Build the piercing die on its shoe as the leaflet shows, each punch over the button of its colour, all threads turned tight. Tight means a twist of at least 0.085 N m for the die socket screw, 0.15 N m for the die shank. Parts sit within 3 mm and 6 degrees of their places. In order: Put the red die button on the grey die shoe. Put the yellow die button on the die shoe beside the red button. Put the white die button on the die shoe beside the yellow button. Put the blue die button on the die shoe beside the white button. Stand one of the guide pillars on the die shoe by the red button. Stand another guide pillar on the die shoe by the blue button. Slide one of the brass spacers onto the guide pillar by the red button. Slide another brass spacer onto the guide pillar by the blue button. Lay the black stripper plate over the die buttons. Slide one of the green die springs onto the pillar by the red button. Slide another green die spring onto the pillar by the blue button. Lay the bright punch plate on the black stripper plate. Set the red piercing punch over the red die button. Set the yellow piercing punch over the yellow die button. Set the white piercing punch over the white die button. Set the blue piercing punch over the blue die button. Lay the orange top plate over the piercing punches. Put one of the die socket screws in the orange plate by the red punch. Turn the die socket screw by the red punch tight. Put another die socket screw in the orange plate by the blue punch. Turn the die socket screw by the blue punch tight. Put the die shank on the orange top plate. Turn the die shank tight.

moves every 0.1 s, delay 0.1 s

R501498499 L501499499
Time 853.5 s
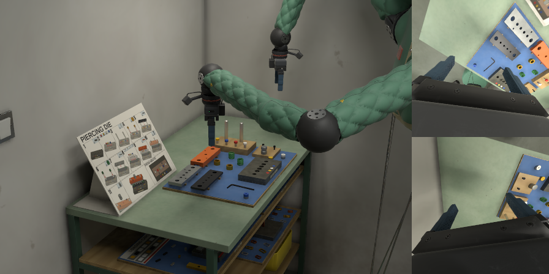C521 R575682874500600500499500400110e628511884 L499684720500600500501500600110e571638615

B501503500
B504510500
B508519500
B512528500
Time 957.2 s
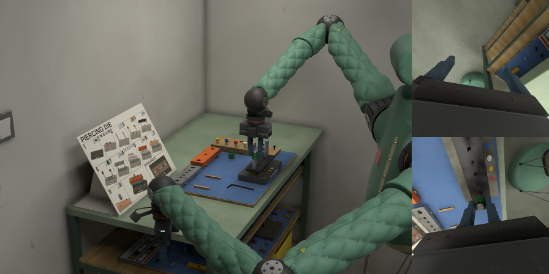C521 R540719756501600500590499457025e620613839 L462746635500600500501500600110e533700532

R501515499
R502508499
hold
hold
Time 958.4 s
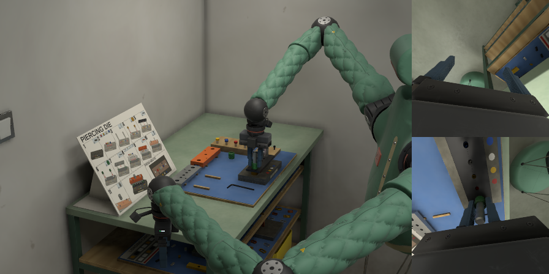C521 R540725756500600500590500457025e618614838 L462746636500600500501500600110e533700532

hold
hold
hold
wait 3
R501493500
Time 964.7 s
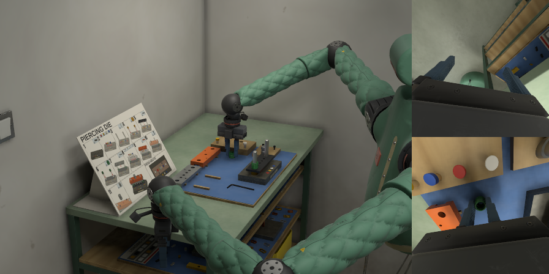C521 R522736810500600500590500457025e635640849 L462746636500600500501500600110e533700531

R511469494e504483497
R519465487e506460492
R528465481e510452489
R533466477e516461490
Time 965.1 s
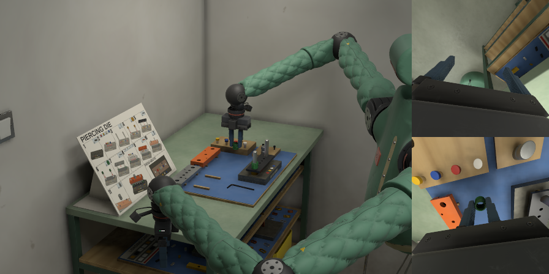C521 R528722805500600500590500457025e641624846 L462746635500600500501500600110e534700531

R535468476e519470491
R536468475
R536467475
R534470476e521488494
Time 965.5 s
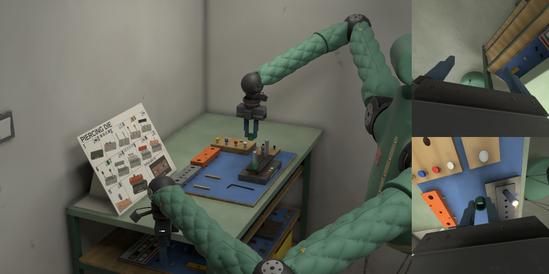C521 R543709794500600500590500457025e653609840 L462746635500600500501500600110e533700531

R531473477e520493496
R525485481e512496498
R519498486e502500500
R511507492
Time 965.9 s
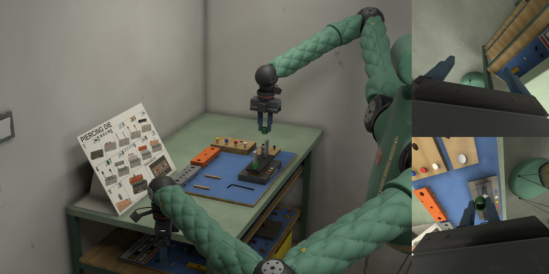C521 R554703787500600500590500457025e662604838 L462746635500600500501500600110e533700532

R504509496
R502507498
hold
hold
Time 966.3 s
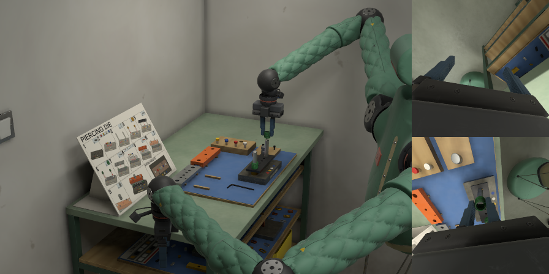C521 R554706786500600500590499457025e661605838 L462746636500600500501500600110e533700532

hold
hold
hold
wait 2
R501498499
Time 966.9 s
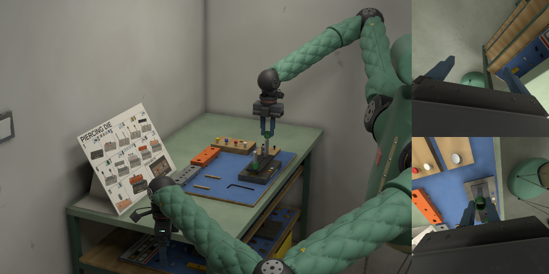C521 R555706786500600500590500457025e661605838 L462746636500600500501500600110e533700532

R500499499
R500499499
hold
hold
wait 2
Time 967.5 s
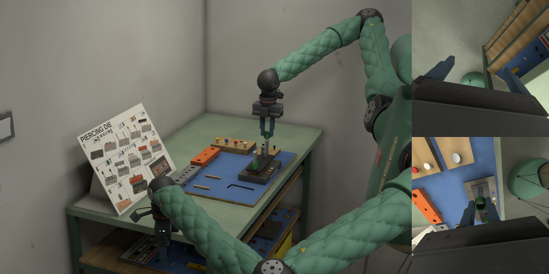C521 R554706786500600500590500457025e661606838 L462746635500600500501500600110e533700532

hold
R501499499
R501501499
R501502500
R502503500
R502503499
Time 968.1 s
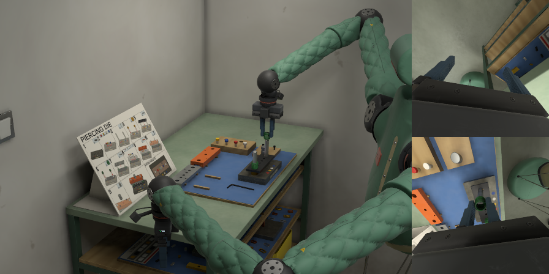C521 R554707786500600500590500457025e660606839 L462746635500600500501500600110e533700532

R501502499501500501500
R501501499
hold
hold
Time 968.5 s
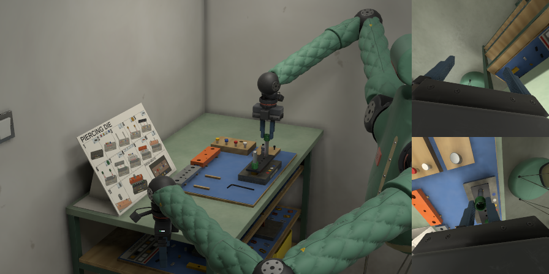C521 R554709786500600500590500457025e660606839 L462746636500600500501500600110e533700532

hold
R501503499
R501509499
R501518499
R501525500
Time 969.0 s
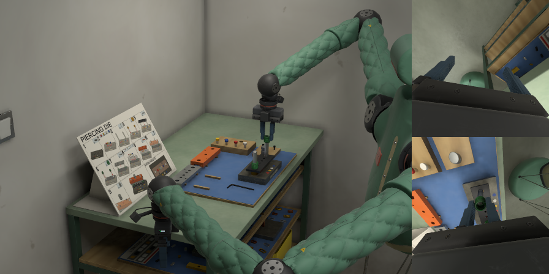C521 R554712786500600500590501457025e658609840 L462746635500600500501500600110e533700532

R502527500
R501524499500500500500
R501516499
R501508499
